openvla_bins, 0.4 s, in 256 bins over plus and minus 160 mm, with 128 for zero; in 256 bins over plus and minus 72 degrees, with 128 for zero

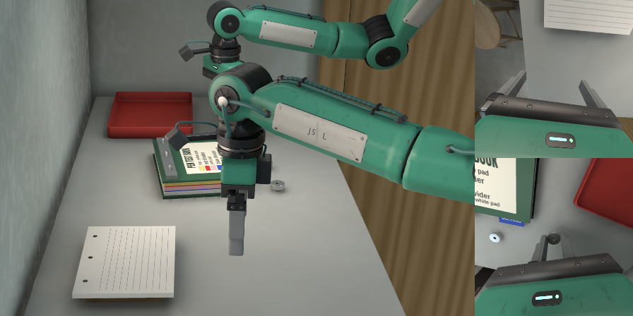R -30 -103 1766, -2 92 39, -55 -33 76, 27. L 1 101 1163, -2 92 39, 4 -39 92, 110. Base. Camera 668, 3 -92 -39

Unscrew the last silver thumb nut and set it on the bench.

129 154 142 127 161 142 47 128 128 128 128 128 128 255 128 128 128
